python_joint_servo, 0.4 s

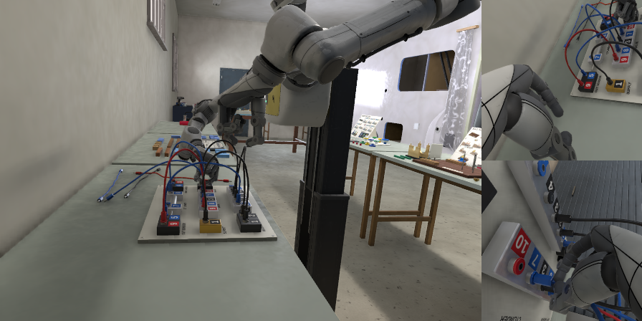R joints 47 43 -87 104 -59 31 30, 373 53 87, 29 74 -61, -93 36 -1, 0, tips 19 45 123, 24 58 125, 7 49 67, -11 47 60. L joints 88 135 -119 112 -41 50 99, 315 535 303, 0 0 -100, -70 71 0, 12, tips 16 -31 122, 18 -71 123, 6 -47 80, -11 -44 71. Torso joints 861. Base. Camera 418 1174 400, -16 -97 -20, -99 15 5
right.servo_j([0.821, 0.753, -1.513, 1.818, -1.023, 0.546, 0.516])
right.gripper.move(0.000)
right.move_thumb(0.019, 0.045, 0.123)
right.move_index(0.024, 0.058, 0.125)
right.move_middle(0.007, 0.049, 0.067)
right.move_ring(-0.011, 0.047, 0.060)
left.servo_j([1.540, 2.364, -2.081, 1.956, -0.717, 0.869, 1.723])
left.gripper.move(0.012)
left.move_thumb(0.016, -0.031, 0.122)
left.move_index(0.018, -0.071, 0.123)
left.move_middle(0.006, -0.047, 0.080)
left.move_ring(-0.011, -0.044, 0.071)
torso.move(0.861)
base.move(0.000, 0.000, 0.000)

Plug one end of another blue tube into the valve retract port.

right.servo_j([0.805, 0.741, -1.511, 1.791, -1.019, 0.553, 0.494])
right.move_thumb(0.021, 0.067, 0.111)
right.move_index(0.024, 0.037, 0.111)
right.move_middle(0.007, 0.049, 0.068)
left.servo_j([1.540, 2.359, -2.080, 1.953, -0.716, 0.869, 1.726])
left.move_thumb(0.017, -0.031, 0.122)
left.move_middle(0.007, -0.047, 0.080)
left.move_ring(-0.011, -0.043, 0.071)
